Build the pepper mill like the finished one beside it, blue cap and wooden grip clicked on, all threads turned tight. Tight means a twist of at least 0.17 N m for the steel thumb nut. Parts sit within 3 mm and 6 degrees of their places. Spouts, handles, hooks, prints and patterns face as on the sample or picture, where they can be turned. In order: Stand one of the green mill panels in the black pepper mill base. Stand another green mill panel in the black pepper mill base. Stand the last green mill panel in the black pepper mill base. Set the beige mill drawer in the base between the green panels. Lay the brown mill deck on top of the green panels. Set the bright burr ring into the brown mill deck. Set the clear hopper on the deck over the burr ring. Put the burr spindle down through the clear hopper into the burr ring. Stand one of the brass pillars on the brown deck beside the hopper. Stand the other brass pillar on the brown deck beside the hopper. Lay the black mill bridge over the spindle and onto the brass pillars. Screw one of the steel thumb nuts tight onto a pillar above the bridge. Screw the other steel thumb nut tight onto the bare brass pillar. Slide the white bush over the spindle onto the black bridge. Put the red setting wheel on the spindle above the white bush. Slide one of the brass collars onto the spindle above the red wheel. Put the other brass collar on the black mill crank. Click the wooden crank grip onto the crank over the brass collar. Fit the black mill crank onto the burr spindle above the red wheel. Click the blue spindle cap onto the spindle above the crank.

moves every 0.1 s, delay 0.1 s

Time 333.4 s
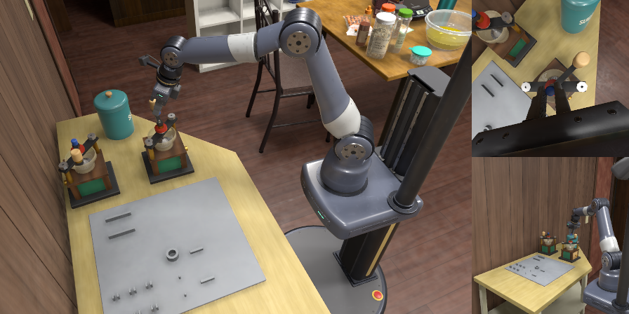C546 R433685477463593506516500599016e534609457

R502514500
R502511500
R501506500
R500502500
hold
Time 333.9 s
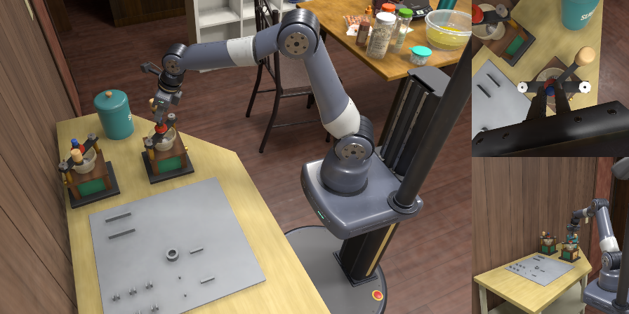C546 R433690477463593506516500599016e533609458

hold
hold
R501501500499500500500
R501502500
R501503501
R501503500
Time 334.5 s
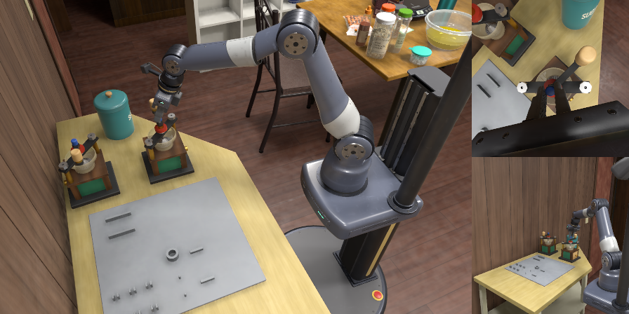C546 R433691477463593506516501599016e533610458

R501504500
R501503500
R501502500
hold
hold
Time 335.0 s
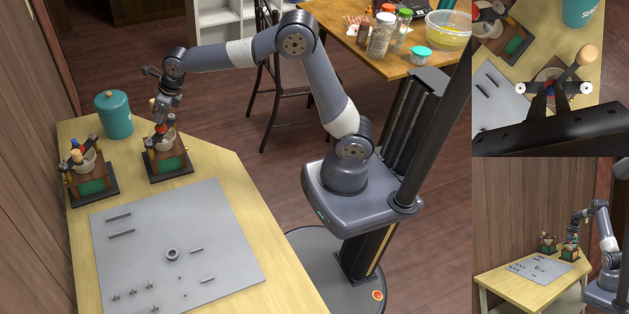C546 R433693477463593506516501599016e533610458

R501501500
R501502500
R501503500
R501504500
hold
hold
R501507500
R501509500
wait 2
